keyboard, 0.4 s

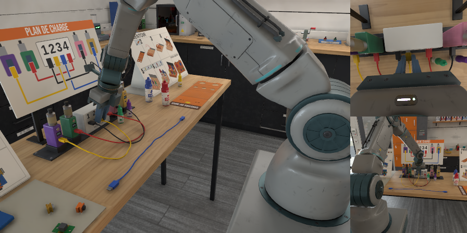R -248 371 782, -34 93 16, 42 0 91, 15. Base. Camera 427, 0 42 91, 100 0 0

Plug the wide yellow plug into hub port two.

> a8 w3 x15
